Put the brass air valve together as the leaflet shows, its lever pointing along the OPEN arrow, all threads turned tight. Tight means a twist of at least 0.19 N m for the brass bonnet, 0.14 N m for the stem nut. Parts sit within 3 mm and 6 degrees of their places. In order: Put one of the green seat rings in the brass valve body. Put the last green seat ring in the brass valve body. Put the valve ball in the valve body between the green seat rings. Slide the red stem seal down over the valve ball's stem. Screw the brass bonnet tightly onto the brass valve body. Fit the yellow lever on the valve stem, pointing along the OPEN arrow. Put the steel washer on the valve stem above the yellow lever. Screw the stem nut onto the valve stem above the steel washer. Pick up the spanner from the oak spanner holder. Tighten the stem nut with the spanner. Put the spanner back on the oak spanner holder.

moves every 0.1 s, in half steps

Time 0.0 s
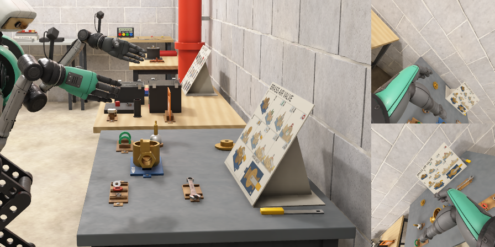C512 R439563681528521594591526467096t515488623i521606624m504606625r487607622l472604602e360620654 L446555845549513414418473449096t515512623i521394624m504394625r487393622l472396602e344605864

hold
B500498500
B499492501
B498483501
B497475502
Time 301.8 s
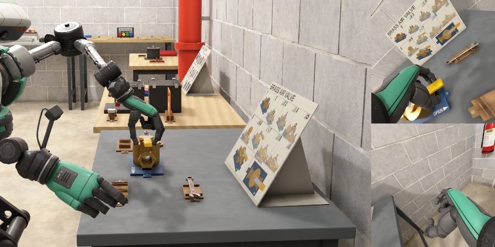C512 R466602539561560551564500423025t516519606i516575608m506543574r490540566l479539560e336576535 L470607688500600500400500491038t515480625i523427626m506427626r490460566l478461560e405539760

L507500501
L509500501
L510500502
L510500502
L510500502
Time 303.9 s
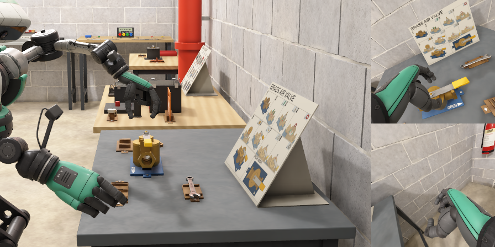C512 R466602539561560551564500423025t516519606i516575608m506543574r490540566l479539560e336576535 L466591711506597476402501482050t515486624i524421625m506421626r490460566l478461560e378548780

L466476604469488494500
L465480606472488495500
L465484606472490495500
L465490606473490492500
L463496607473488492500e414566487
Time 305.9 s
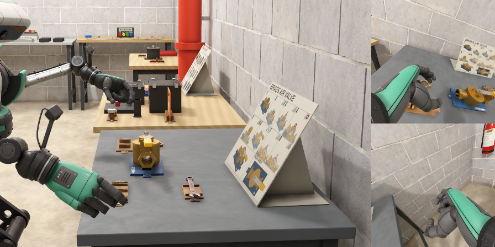C512 R466602539561560551564500423025t516519606i516575608m506543574r490540566l479539560e336576535 L444592778533562428409500458049t515485624i523422626m506422626r490460566l478461560e328586776

L525500426521508508500i500505500
L530500409525510509500t501496500i500502500m500502499e522472517
L533500399528512510500t501490498i500505499m500505498r500499498l501499498e537468521
L534500396529512512500t500499500i500501500m500501500r500499500l501500500e548458525
L534500396529512512500m500499501r500500501e557452526
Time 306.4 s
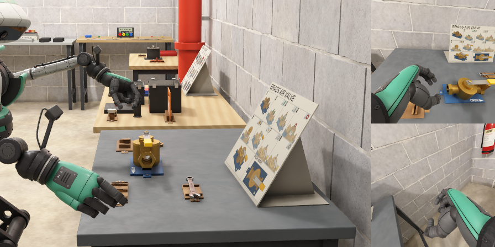C512 R466602539561560551564500423025t516519606i516575608m506543574r490540566l479539560e336576535 L452593754521579443406501467032t515476623i523428625m506429624r490459565l479461559e336577781

L536498395530512509500l500500501
L533500394527512508500
L532504393527512508500
L533504394527510508500
L533504394527510506500
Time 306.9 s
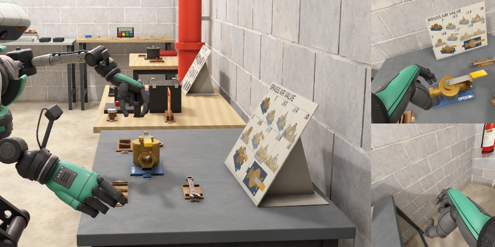C512 R466602539561560551564500423025t516519606i516575608m506543574r490540566l479539560e336576535 L460594727509593465403500477037t515479624i523427625m506427626r490460566l479461560e360560785

L533502394524510505500e616426472
L533504394524508505500e620422455
L534504396524508505500e618430441
L531506395523510503500e611440429
L530508402523510503500e599452422
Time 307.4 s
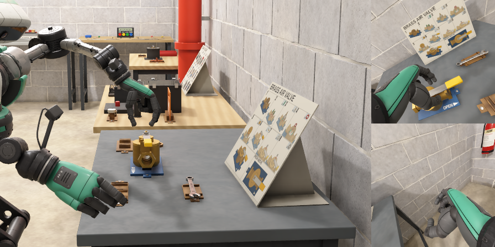C512 R466602539561560551564500423025t516519606i516575608m506543574r490540566l479539560e336576535 L468596699502599486401500486037t515479624i523427625m506427626r490460566l479461560e391542772

L526510415520508502500e583460421
L518518440516506502500e559480440
L508524468512504502500e536496463
L503518488e515500485
L501508497502502499500
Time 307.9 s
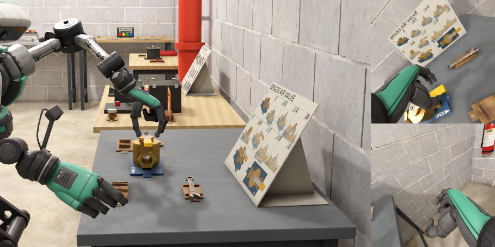C512 R466602539561560551564500423025t516519606i516575608m506543574r490540566l479539560e336576535 L472601686500600500400499491037t515479624i523427625m506427626r490460566l479461560e405537758

hold
hold
hold
L500510500
L498520501
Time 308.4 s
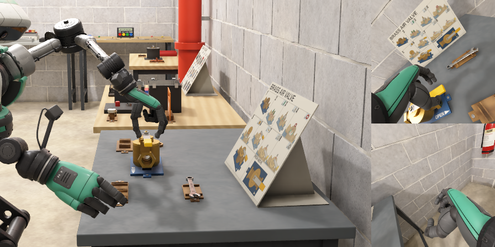C512 R466602539561560551564500423025t516519606i516575608m506543574r490540566l479539560e336576535 L472602685500600500400500491037t515479624i523427625m506427626r490460566l479461560e406537758

L497524499
L500522500
L503516501
L505510502
L507506501
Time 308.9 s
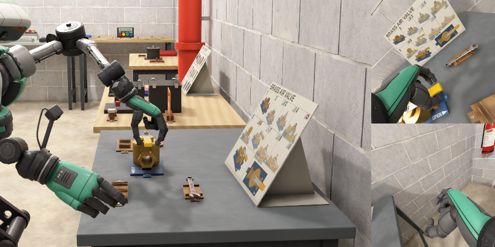C512 R466602539561560551564500423025t516519606i516575608m506543574r490540566l479539560e336576535 L473607686500600500400500491037t515479624i523427625m506427626r490460566l479461560e407539757

L507502501
L507500501
L507498501
hold
hold
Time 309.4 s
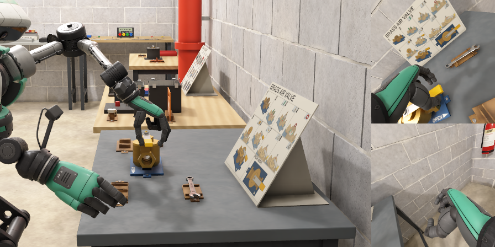C512 R466602539561560551564500423025t516519606i516575608m506543574r490540566l479539560e336576535 L475607686500600500400500491038t515480624i523427625m506427626r490460566l479461560e408540757

hold
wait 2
L497488499t500505500i500495500m500495500
L496474500t500506500i500494500m500494500
L494454507497498499500i500495500
L491444519495498498500e470482522
